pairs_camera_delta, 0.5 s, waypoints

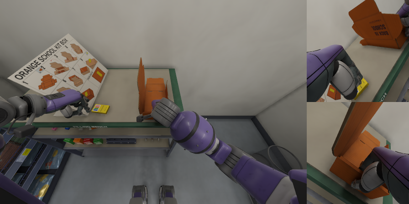R 13 70 530, -1 62 79, -7 -78 62, 3, tips 15 35 125, 20 54 126, 4 53 125, -13 52 122. L -272 35 417, 8 49 87, -47 79 -40, 0, tips 22 -44 81, 17 -48 125, 6 -44 75, -10 -40 66. Base. Head 0 52. Camera 1384, 0 -62 -79

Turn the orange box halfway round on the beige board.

R: position x=-5 y=+3 z=+3 rotation rx=+0.1 ry=+1.6 rz=+1.8 grip=-3 thumb thumb_x=+2 thumb_y=+33 thumb_z=-15 index index_x=-1 index_y=-20 index_z=-9 middle middle_x=+1 middle_y=-6 middle_z=-4 ring ring_x=+1 ring_y=-5 ring_z=-2 | L: position x=+0 y=+0 z=+0 thumb thumb_x=+0 thumb_y=+0 thumb_z=+0 index index_x=+0 index_y=+0 index_z=+0 middle middle_x=+0 middle_y=+0 middle_z=+0 ring ring_x=+0 ring_y=+0 ring_z=+0 | base forward=+0 left=+0 turn_left=+0.0 | head pan=+0.2 tilt=-0.1
